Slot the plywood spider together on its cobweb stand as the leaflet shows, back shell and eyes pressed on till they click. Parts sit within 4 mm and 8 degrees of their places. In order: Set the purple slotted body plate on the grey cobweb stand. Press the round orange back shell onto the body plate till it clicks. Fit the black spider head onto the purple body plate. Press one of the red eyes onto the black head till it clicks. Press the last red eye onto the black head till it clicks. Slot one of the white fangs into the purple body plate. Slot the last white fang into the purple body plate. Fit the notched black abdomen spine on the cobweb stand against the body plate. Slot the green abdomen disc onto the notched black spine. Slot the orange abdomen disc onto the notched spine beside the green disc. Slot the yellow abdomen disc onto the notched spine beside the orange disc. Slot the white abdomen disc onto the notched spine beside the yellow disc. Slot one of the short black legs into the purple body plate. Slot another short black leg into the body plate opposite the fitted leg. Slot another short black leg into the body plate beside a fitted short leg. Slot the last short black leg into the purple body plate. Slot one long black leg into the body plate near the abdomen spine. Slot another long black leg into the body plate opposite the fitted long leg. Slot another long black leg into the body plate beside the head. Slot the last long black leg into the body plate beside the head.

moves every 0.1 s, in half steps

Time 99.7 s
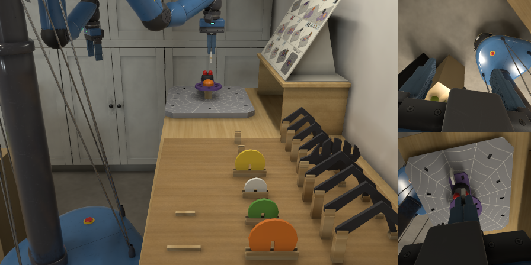C522 R512576634500600500600500501005e465531571 L384589684500600501553501415094e370553608

R497576526
R500572514
R499556506
R500536502
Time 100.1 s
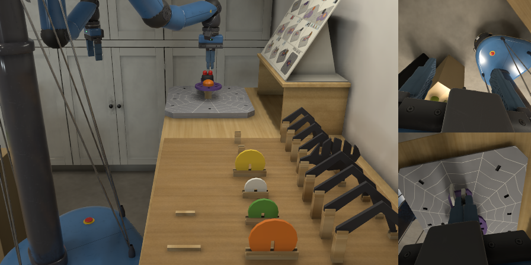C522 R512590638499600499600501501005e465529573 L384589684500600501553501415094e370553608

R500516502
R500504500
hold
hold
R500502498
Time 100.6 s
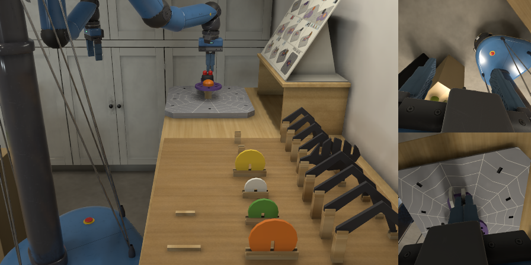C522 R512593638500600500600500501005e465529574 L384589684500600501553501415094e370553608

R498506498
R498510498
R500510500
R500508500
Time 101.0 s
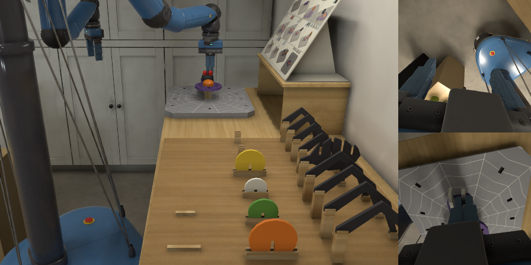C522 R512595638500600500600500501005e465529573 L384589684500600501553501415094e370553608

R500506500502502498500
R500508500
R500508500500500500500
R500508500
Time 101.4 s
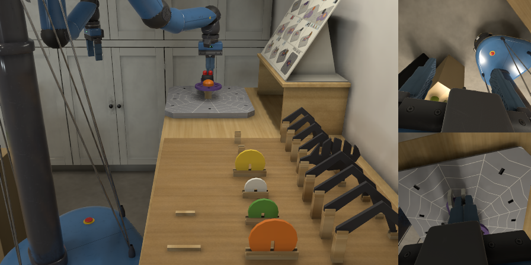C522 R512596638500600500600500501005e465530573 L384589684500600501553501415094e370553608

R500508500
R500506500
hold
hold
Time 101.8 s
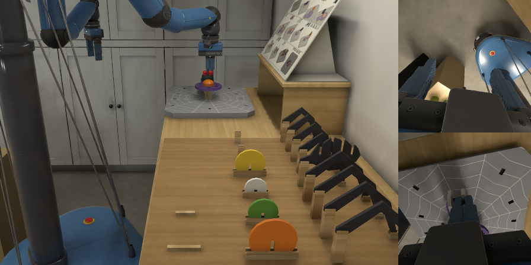C522 R512597638500600500600500501005e465529574 L384589684500600501553501415094e370553608

R500502500500500500510
R502500500500500500508
hold
hold
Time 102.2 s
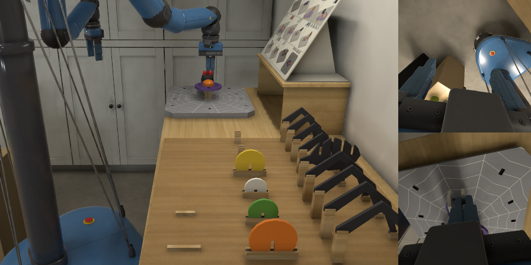C522 R512597638500600500600500501011e465529574 L384589684500600501553501415094e370553608

hold
hold
R500498500
R500494502
R500480502
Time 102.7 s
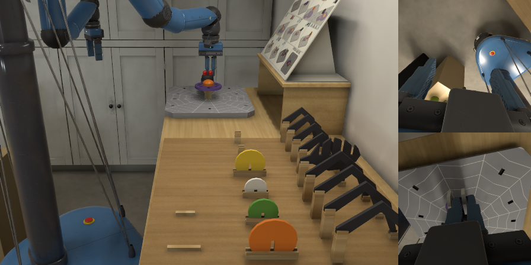C522 R512597638500600500600500501013e465529574 L384589684500600501553501415094e370553608

R500462500
R498438498
R498420498
R500422500
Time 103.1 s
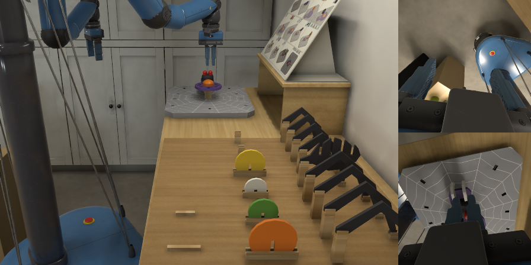C522 R512584638501600500600499501013e464530573 L384589684500600501553501415094e370553608

R500438500
R500466500
R500488500
hold
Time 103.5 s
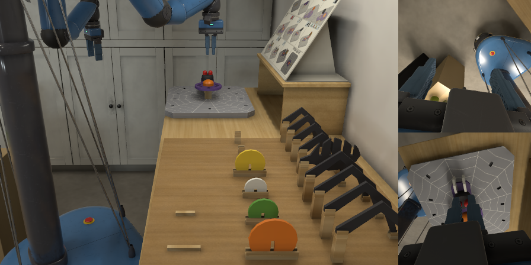C522 R512575638500600500600500501013e465529574 L384589684500600501553501415094e370553608

hold
R500500500
B498496500
B493489500
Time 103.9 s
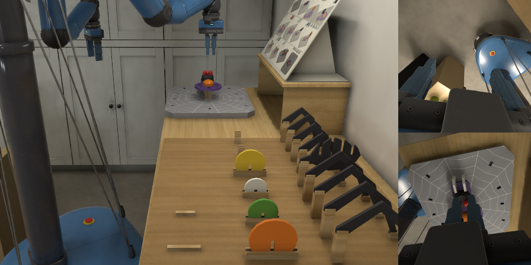C522 R512575637500600500600500501013e465529573 L384589684500600501553501415094e370553607

B488481500
B484474500
B480468501
B476463501
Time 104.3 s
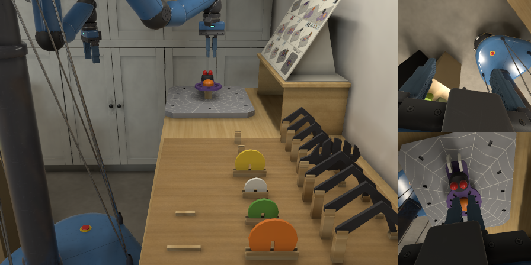C522 R512575622500600500600500501013e465529561 L384589668500600501554501416094e370553595

B474459500
B474458500
B474457501
B474458501
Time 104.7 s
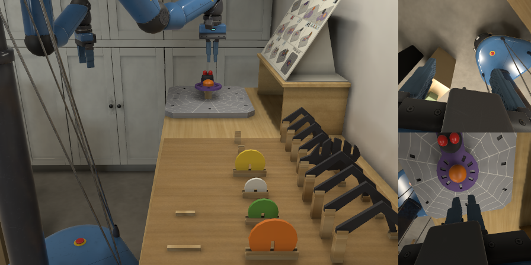C522 R512575600500600500600500501013e465529539 L384589646500600501554501416094e370553572

B475461500
B477464500
B481469500
B485476500
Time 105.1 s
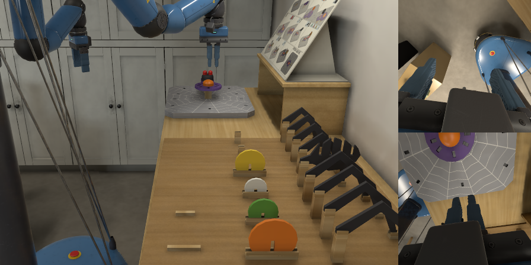C522 R512575583500600500600500501013e466529520 L384589629500600501554501416094e370553553

B489483500
B494491500
hold
hold
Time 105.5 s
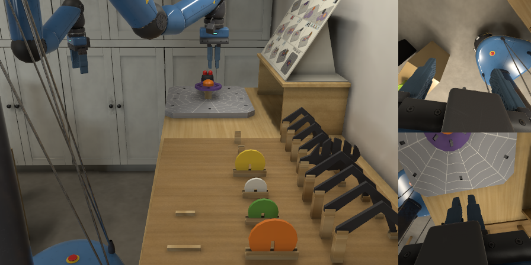C522 R512575578500600500600500501013e465529514 L384589623500600501554501416094e370553548

hold
hold
hold
hold
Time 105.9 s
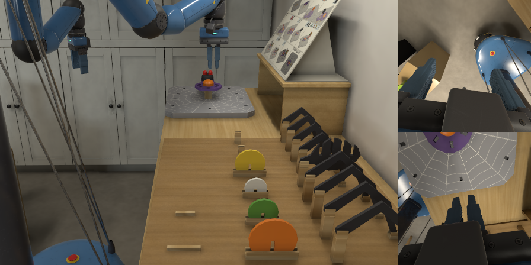C522 R512575578500600500600500501013e465529514 L384589624500600501554501416094e370553548

hold
hold
hold
R507488481500502500500
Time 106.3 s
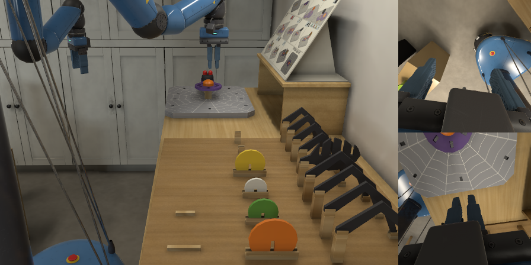C522 R512575578500600500600500501013e465529514 L384589624500600501554501416094e370553548

R518476456500506500500
R533480427500514500500
R544490400500524500500
R551498387503532496500
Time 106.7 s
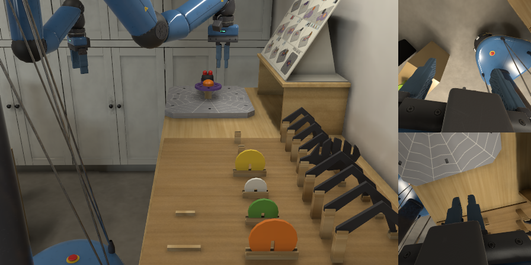C522 R520571560501600501599499487013e467534505 L384589624500600501554501416094e370553548

R551504385507536493500
R551506383507540493500
R551506383503544496500
R551506385500548498500
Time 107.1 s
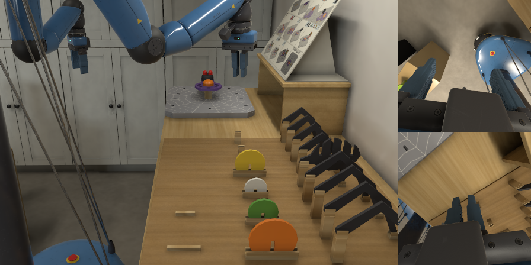C522 R531572537505600504592497460013e466541491 L384589624500600501554501416094e370553548

R551506385500550498500
R551506383500550500500
R551506383500550502500
R551506385499550504500
